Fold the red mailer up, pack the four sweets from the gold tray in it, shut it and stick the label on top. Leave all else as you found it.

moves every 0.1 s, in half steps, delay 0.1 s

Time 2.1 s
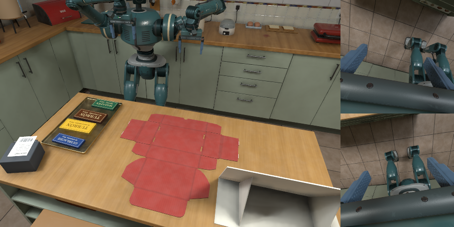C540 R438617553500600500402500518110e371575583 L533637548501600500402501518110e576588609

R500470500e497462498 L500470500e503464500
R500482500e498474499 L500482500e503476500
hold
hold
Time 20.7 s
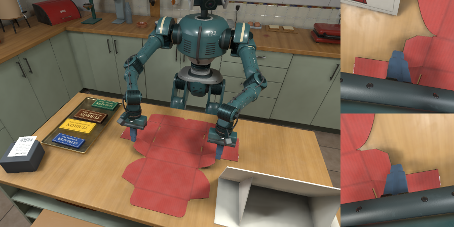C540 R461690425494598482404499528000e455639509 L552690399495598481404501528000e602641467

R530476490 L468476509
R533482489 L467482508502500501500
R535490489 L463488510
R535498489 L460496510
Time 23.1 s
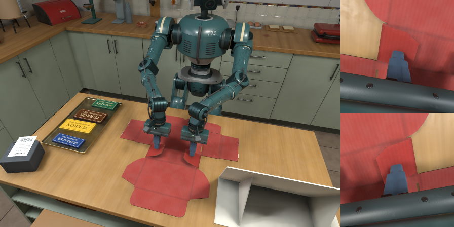C540 R487693417494598481404500528000e474638501 L526693406495598482404500528000e581640470

R466444510e462484507 L535444489
R463448517500496500500e455488511 L539448491
R474454543504476501500e435498527 L533456509503500500500
R493460574506454502500 L524464532507500498540e540492492
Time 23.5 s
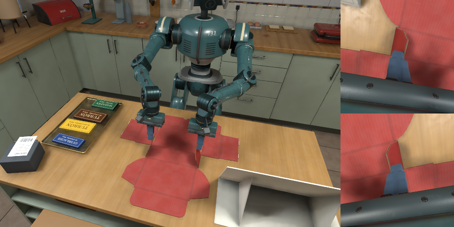C540 R480681420495598481403500525000e466635502 L534682405494598482404500528000e589636467

R511474597508440503500 L512476544508500496540e528500496
R527490609509434504500 L498486546507500498540e517506500
R540502614512432504500 L486502547508500499540
R549510616512430504500 L476512547510500497540
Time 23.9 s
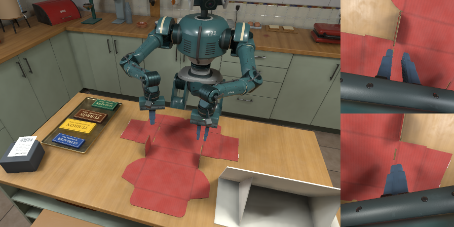C540 R483676442499599485402496480000e449638512 L535677414496599487404500528023e595637466

R557518611512428504500 L470524545510500497540
R567524604512428504500 L467532538508500499540
R581530589510430503500 L469542529508500499534
R592536575509432504500 L469550522510500497500
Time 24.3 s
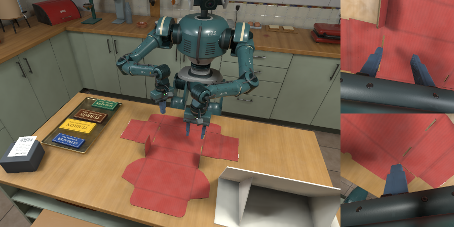C540 R496679465501600492426496433000e443643520 L529683423498600493404500528059e592640468

R590536563509436504500e531512478 L474550515508500499500
R580534554508444503500e527492473 L478544513506500499500
R562526543506456502500e525490476 L482536511504500498500
R546518532506468502500e523498482 L484528508504500498500
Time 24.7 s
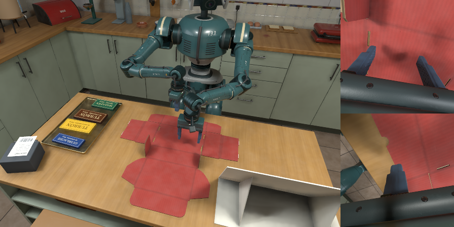C540 R514687478500600497462498408000e448645516 L523693426499600499404500528080e586643470

R526510519504482501500 L492516504
R508504506
hold
hold
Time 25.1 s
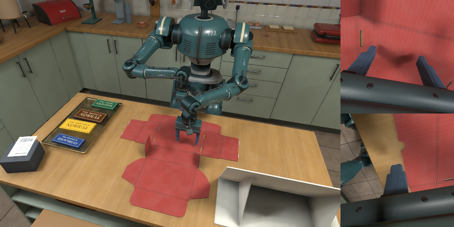C540 R519689481500600500473500404000e451644513 L522696427500600500404500528080e583644471

R499526502 L500514500
R500552503 L500526500
R499554504 L500528500
R499542504 L500522500
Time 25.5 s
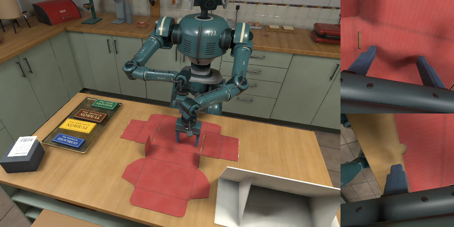C540 R519696482500600500473500404000e451647514 L522699427500600500404500528080e582645472

R500530503 L500520500
R500518500 L500524500
R500510497 L500526500
hold
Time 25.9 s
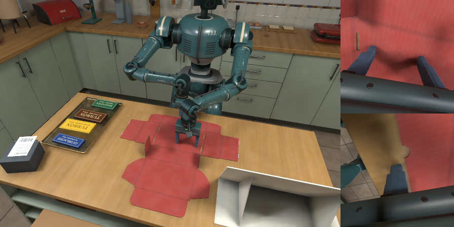C540 R519700482500600499472499404000e452649516 L522700427501600499404501528080e581645472

hold
R499506494
R499502492
R497500488
R496500485
R496500485
